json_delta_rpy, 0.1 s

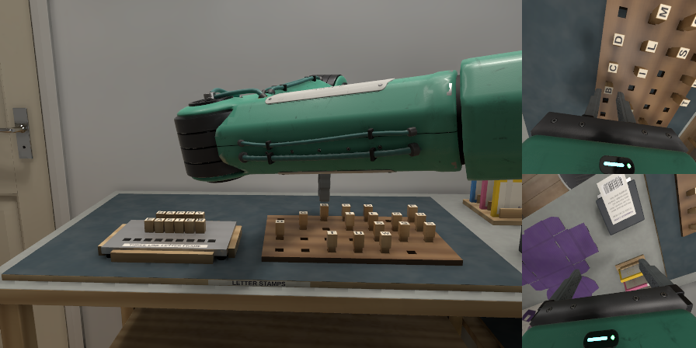R 575 64 246, 0 0 -100, 0 100 0, 110. L 519 559 82, 1 -1 -100, -97 -24 -1, 29. Base. Camera -357 418 320, 93 30 -22, 30 -95 -1

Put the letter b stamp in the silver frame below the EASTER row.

{"left": {"position": {"x": 0.3, "y": -0.2, "z": -0.2}}}
